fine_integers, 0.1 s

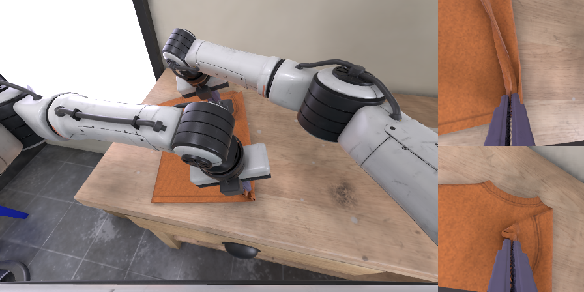R 638 4 194, 42 -28 -86, 0 -95 31, 3. L 340 -60 192, 21 -30 -93, 0 -95 30, 4. Base. Head 0 52. Camera 145 0 592, 62 0 -79, 0 -100 0
63789,429,19421,27648,975,6105,297,34011,-5978,19172,28181,465,2973,358,0,0,0,15,9065

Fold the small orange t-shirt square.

63791,520,19383,27635,974,6103,0,34005,-5834,19175,28166,459,2969,0,-4,1,0,25,9065
